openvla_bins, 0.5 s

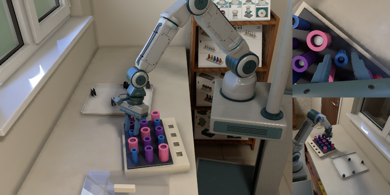R -59 131 1176, -11 93 35, -76 -31 57, 37. Base. Camera 841, -5 -85 -53

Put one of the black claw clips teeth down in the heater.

136 66 179 136 152 138 86 128 128 128
